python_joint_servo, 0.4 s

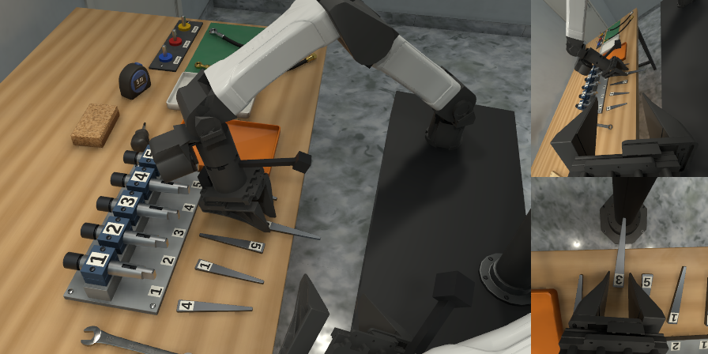R joints 36 52 71 70 80 35, 334 -35 19, -27 0 -96, 1 100 0, 32. L joints -38 -41 153 79 27 45, 194 194 209, 48 -76 -44, -84 -24 -49, 75. Camera 195 478 662, 19 -68 -71, -96 -29 1
right.servo_j([0.628, 0.901, 1.240, 1.226, 1.405, 0.619])
right.gripper.move(0.032)
left.servo_j([-0.655, -0.724, 2.670, 1.384, 0.467, 0.787])
left.gripper.move(0.075)

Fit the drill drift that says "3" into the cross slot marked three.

right.servo_j([0.625, 0.909, 1.248, 1.216, 1.401, 0.609])
right.gripper.move(0.019)
